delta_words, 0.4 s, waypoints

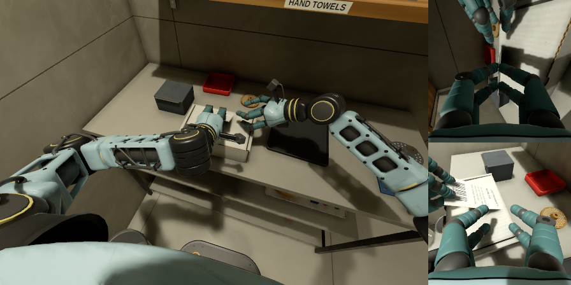R 102 393 401, -70 53 48, 56 0 83, 34, tips 19 -25 131, 19 25 131, -19 24 131, -19 -25 131. L 7 372 351, 22 50 83, -13 86 -49, 0, tips 18 4 129, 19 -8 129, -19 -8 130, -19 3 128. Base. Head 16 54. Camera 504, 0 81 59, 100 0 0

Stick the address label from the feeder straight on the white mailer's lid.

R left 31 away 24 close 1t500501500i500500501m500500500r500500500 L left 3 down 31 near 13 tipnear 8 tipleft 2t500494497i500509496m500509496r500488493 B500500500
